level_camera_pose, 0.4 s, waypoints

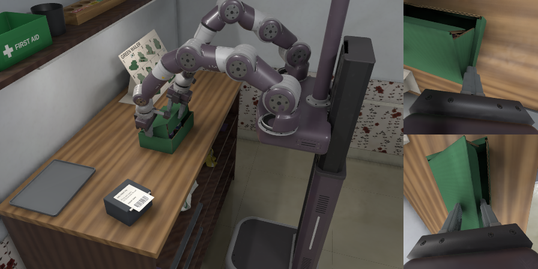R -121 775 1272, -26 96 9, 90 28 -33, 43. L -224 820 1179, -1 96 28, -36 26 -90, 0. Base. Camera 908, 0 57 82, 100 1 0
R470694568474596509590528467043 L444705545499596528464526410000 B500500500

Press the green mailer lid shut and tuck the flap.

R471699567478597508591523466066 L444707545499596527464525410000
